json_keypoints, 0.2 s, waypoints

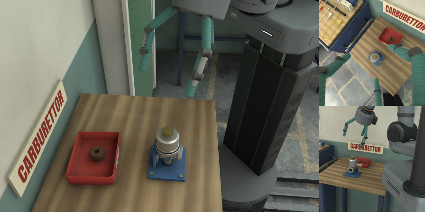R 525 182 245, 44 16 -88, 61 -77 17, 128. Base. Camera 808 557 619, -40 -61 -68, -83 55 0
{"arm": {"points": [471.6, 162.8, 350.8, 479.5, 238.7, 232.4, 570.1, 124.9, 257.4]}, "base": [0.0, 0.0, 0.000]}

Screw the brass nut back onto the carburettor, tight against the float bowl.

{"done": true}
